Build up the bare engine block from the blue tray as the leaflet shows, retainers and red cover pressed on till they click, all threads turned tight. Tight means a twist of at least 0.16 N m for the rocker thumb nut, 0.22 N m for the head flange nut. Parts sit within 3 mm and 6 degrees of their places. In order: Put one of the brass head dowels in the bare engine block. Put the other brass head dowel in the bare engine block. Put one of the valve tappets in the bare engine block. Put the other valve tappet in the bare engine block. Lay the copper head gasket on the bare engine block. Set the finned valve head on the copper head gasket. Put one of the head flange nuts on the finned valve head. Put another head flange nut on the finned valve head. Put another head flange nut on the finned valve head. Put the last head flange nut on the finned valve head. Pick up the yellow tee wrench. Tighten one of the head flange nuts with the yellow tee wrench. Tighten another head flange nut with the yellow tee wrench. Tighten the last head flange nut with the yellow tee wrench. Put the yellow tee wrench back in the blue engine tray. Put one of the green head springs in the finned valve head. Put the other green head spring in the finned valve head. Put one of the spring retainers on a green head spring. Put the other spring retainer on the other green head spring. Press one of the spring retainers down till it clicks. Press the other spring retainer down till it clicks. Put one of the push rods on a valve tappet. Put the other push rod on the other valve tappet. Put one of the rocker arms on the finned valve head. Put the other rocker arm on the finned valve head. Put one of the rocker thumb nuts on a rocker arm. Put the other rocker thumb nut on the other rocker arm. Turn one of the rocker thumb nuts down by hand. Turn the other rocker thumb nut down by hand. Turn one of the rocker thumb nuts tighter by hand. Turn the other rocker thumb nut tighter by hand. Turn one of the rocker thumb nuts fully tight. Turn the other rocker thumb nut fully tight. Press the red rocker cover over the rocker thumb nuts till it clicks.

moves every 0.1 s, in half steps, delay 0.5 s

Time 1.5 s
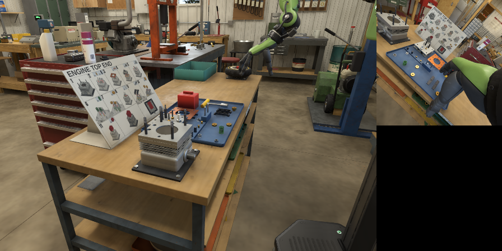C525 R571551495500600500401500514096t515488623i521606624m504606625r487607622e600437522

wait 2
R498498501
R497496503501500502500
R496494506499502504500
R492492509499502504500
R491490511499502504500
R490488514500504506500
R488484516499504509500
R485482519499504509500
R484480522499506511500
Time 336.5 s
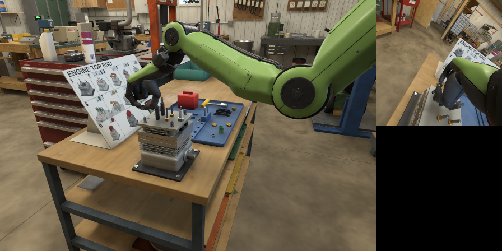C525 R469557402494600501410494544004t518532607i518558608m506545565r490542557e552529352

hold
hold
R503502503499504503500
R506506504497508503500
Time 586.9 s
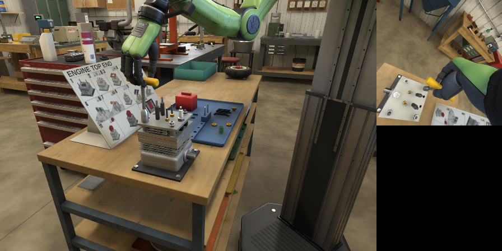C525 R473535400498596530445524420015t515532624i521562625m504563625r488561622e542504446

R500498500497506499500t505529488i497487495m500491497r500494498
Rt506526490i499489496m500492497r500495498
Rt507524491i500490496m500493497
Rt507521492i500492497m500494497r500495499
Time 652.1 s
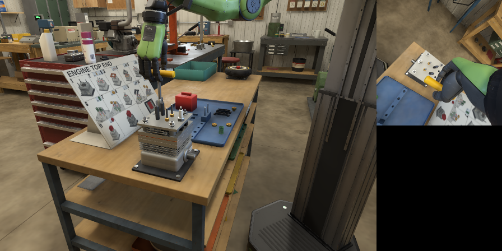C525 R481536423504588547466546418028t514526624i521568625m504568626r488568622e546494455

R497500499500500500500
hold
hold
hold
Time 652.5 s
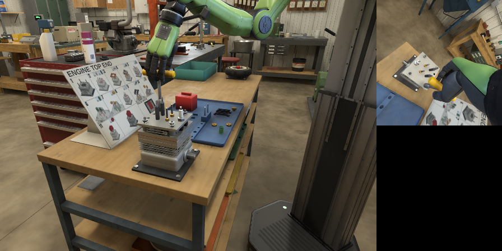C525 R483537423486591539463532413028t514526624i521568625m504568626r488568622e555505459

R499494503497510499500t501504500i500495500m500494499r500495500
R496490501495518497500
R498490501495514497500i500495500m500495500r500495500
R500496500t500503500i500495500m500496500r500495500
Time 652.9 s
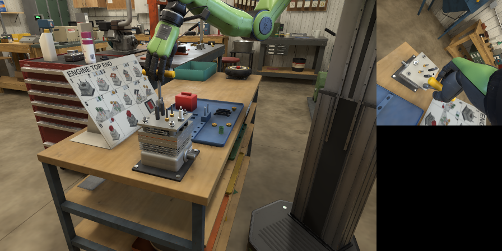C525 R482537423486591539462531413028t514526624i521568625m504568626r488568622e556505459

Rt500507498i500496499m501498499r500495500
Rt503526491i499487495m501493497
Rt505541479i499479490m501489494r501493497
R500500500500502500500t506543476i499476488m500486494r501491497
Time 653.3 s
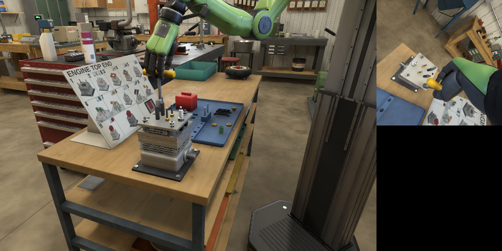C525 R482535423490592537456530415020t515529624i521564625m504564625r488564622e555505459

R500500500497508499500t506543476i498474487m500485493
R499500498495516497500t505541478i498474488r500493497
R497500499493520498500t504538479i500475488m501487494r500494498
R497500499493518498500t504535483i499479491m502488495r500495498
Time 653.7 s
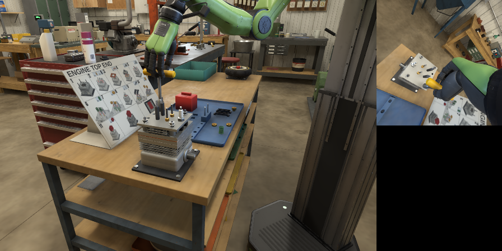C525 R482535423490592537455530416014t516532623i522560625m504562625r488561622e555505459

R498500501496512499500t503531486i500481492m502490496r501496499
Rt503528488i502481493
Rt502526489i502483493m500491496r501497499
Rt501524491i500484494
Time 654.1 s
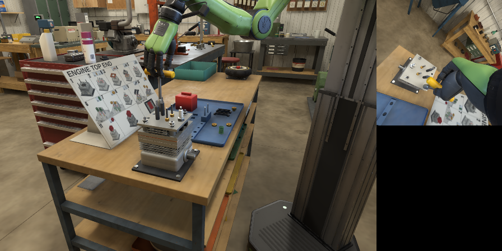C525 R482535423495593535450528418013t516533623i520561625m503561625r487559621e555505459

R500502500498502501500t501522492i499486495m500492497
R500500500496510499500
R497500499493516498500m500493497r500498499
R497500499491520499500t502524491r500497499
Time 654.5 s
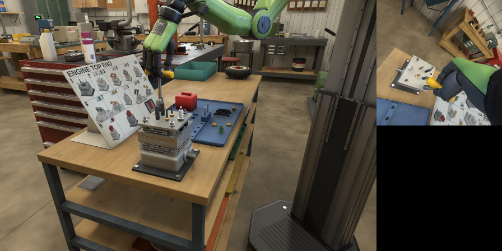C525 R482535423497594533444526421014t516532623i521561625m505561625r488559621e555505460

R498500501491520499500
R498500501494514500500
hold
hold
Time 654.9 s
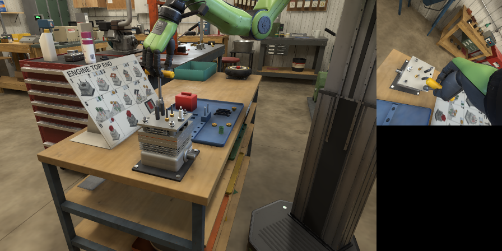C525 R482535422500595531440524424014t515531624i520560625m504561625r488560621e555505460

hold
hold
hold
R500500500496508499500
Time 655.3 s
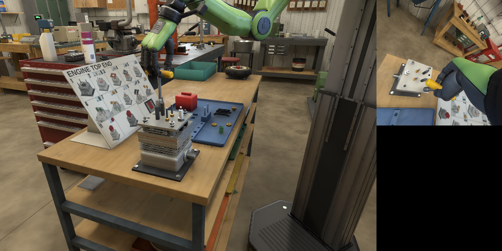C525 R482535422502596527433521429014t514531624i520559625m503561625r487560622e555505461

R498500501493516498500
R498500501491518499500
R498500501492516501500
R500500500494510500500
Rt506525491i500489496
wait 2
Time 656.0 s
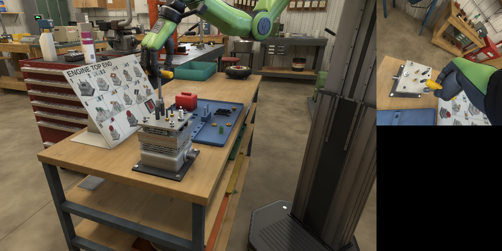C525 R481535422504597524430520432014t514531624i520559625m503561625r487561622e555506461

R498502501494514500500
R497500503488524502500
R497502503490518501500
Rt507524491i499492497
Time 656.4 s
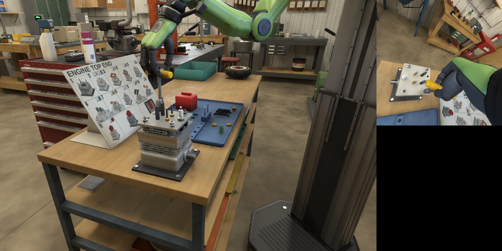C525 R481534422505598520425517436014t513531624i521559625m503561625r487561622e556506462

R499504503
hold
R499504503499504498500
R499502503492514501500
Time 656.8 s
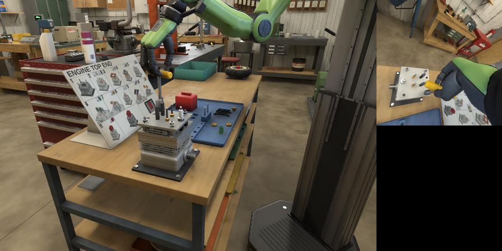C525 R481534422506599514419513443013t513531624i521558624m503561625r487562622e557507462

R497502505486522502500
R497502505490518501500t508524491r500493497
hold
hold
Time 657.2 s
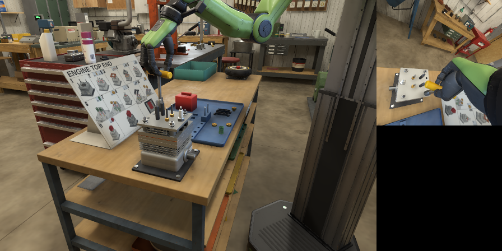C525 R481534421506599514418513444013t513531624i521558624m503561625r487562622e557507462

hold
Rt509524491
hold
hold
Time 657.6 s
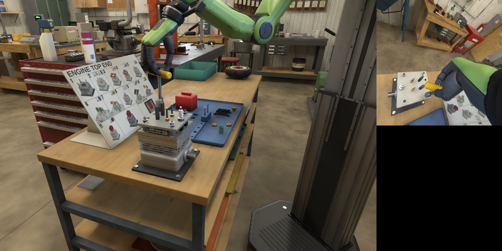C525 R481534421507600506413509452013t513532624i521557624m503561625r487563622e558509464

R497508505494510502500
R497510505489518504500
R498510507485520505500
R498510507485520505500t510525490
R498510507490514503500
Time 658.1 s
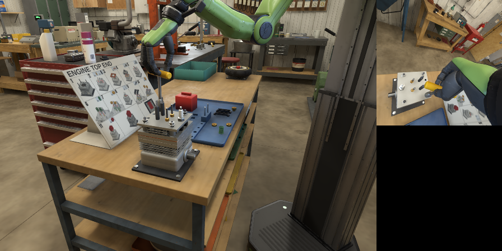C525 R481534421507600506413509452013t513532624i521557624m503561625r487563622e558509464

Rt510523491i500495498
Rt509518494i500499500m501494498r501493497
Rt508512497i500502501m500496499
Rt505506499i500504501m500497499r500495498
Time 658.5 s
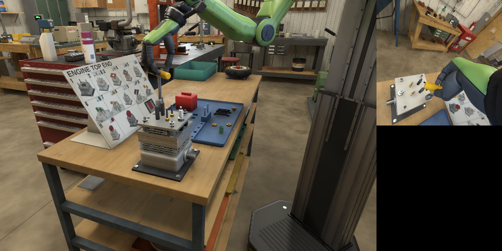C525 R481533421503600496408501462012t513532624i521556624m503561625r487563622e561511466

Rt504504499m500498499r500496499
Ri500499500m500499500r500497499
hold
hold
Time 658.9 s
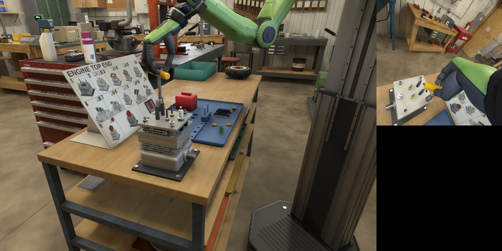C525 R481533421502600494407500463012t515532624i521557624m504562625r488564622e561512466

Rt502503500i500500499r500498500
Rt499500500i500501500m500499500r500499500
Rt500499500i500503500m500501499r500501500
Rt500498500i500504501m500503500r500503500
Rt501497500i500505501m500504500r500504500
Ri500503500m500503500
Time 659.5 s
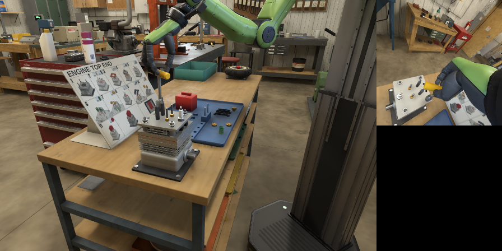C525 R480533421502600494407500464015t515530624i521558625m504562626r488564621e561512466

hold
hold
R499500498504496499500t500501500
R499500498510488497500
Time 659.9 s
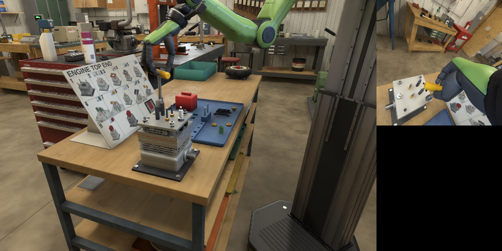C525 R480535422502600494407500464021t514527624i521562625m504565625r488567622e562512467

R499498498511488496500
Ri500501500m500501500
R501500497502498499500i500502500
Ri500502500
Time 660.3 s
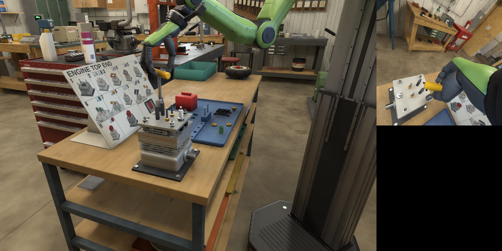C525 R480535422503600495407501464025t515526624i521564625m504567625r488569622e561512467

hold
R500498500i500501500
hold
hold
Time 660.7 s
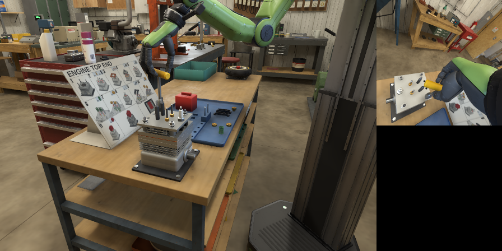C525 R480535422505600500409505458024t515527624i521564625m504567625r488569622e560511465

hold
Ri500501500
Rt500499500
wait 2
Rt500504500i500497500m500495500r500495500
hold
Rt500504500i500497500m500495500r500495500
Rt500499500i500497500m500495500r500500499
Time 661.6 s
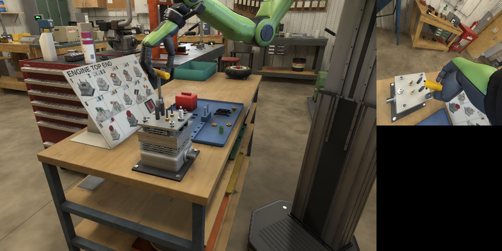C525 R480535422505600501409505458027t515526624i521567625m504568625r488569622e560511465

Ri500497501m501500500
Ri500497501r500501500
Rt501509498i500497499m500496499
Rt503528490i500487494m500489496r500497499
Rt506543479i499478489m500484493r501493498
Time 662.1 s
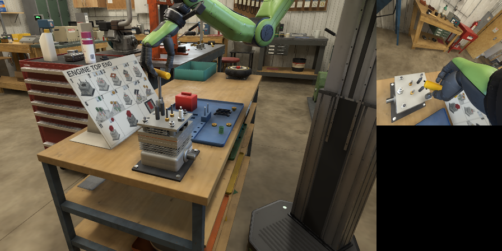C525 R480535422505600501409505458021t515528624i521564625m504563626r487565622e560511465

Rt507545475i499477488m501482491r501493498
Ri499477489m501481491
Rt507542477i501478490
Rt507539480i499480491m501482492
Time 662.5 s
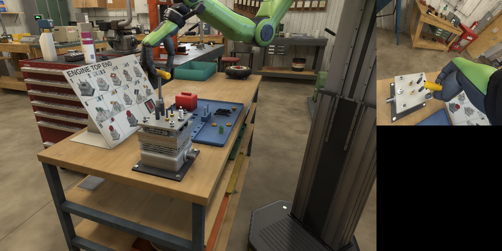C525 R480535422505600501409505458017t515529624i521560625m504563626r487566622e560511465

Rt506536483i499482493m502484493r500495499
R499502504497506499500t507532485i503485494m503485493r500496499
R497500505493514498500t507529488i504487495m502486494r500497499
R497500505489518499500t505526490i502489496m501487495
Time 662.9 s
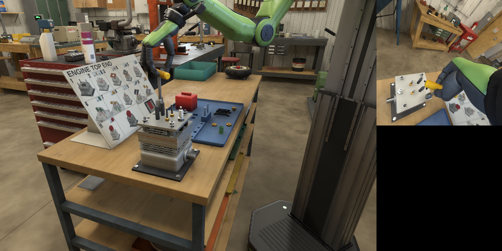C525 R481535421505600501410505458014t514532623i521558624m503562626r488565621e560511465

R497500505489520497500t505524492i501491497m501488495r500497499
R497500505492516496500t506523492i500493498m501488495
R497502503495510497500t507522493i500495498m501489495r500497499
R499502503t507521493i500496499m500489495
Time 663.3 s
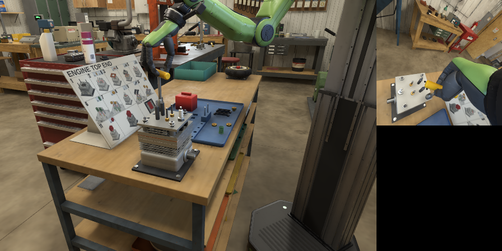C525 R481535421505600500409504459014t513531623i518559624m503562626r488564621e560511465

Rt508522492
Rt508525491i500494498m500488495
Rt509527490i500493497m500487494
Ri499492497
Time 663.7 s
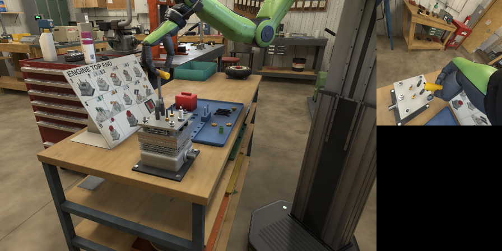C525 R480534421506599492405503469015t512530624i521557624m504562626r488567621e560511466

Rt509528489i499493497
hold
Rt510528489
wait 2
R497500505497510497500
R497500505492516496500
R496500506490520495500t511528489m501486494r499496499
R497500505491518497500
R497500505493512498500
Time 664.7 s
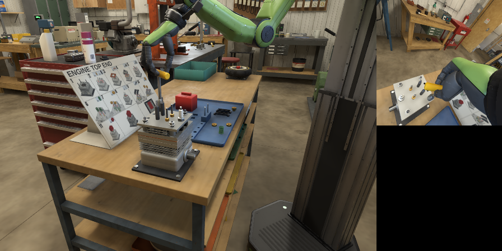C525 R480534421506599491405503470015t512530624i520557624m504563626r488567621e561511466

hold
Rt512528489i500494498m501486493
hold
hold
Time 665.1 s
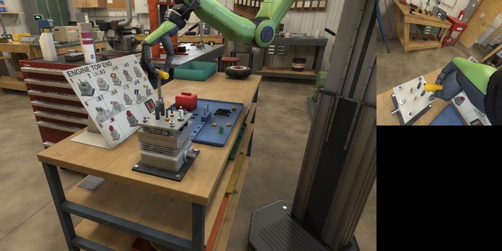C525 R480534421508599485402504479015t512530624i520557624m504563626r487569621e560512467

Rt513529488
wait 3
Rt510523492i500495498m499489495r500496499
Rt504508498i500498499m500496498r500498500
Rt500499500i500501500m500501500r500501500
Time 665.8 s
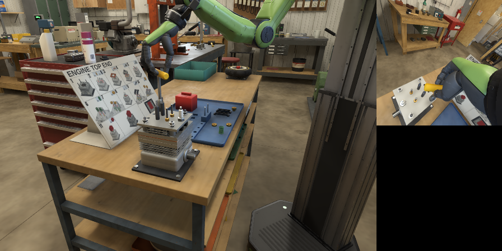C525 R480534421507598483402504481015t513530624i521557624m505563626r487569622e561512467

Rt500498500i500502500m501502500r500502500
Rt501497500i500504500m500503500r500503500
R499500503t501497500i500505501m500504500r500504500
Rt501497500m500503500
Rt501499500i500503501r500501500
Rt502500500i500503500m499500499r500497500
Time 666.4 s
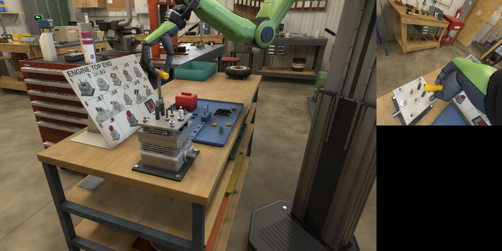C525 R480534421507598483402504482018t512528624i521558624m505564626r487571622e561512467

R502500499507488502500t502501500i500504500r500495500
R503500497514476506500r500494500
R505500496517470507500
R505502496517470507500
R505502496520470502500
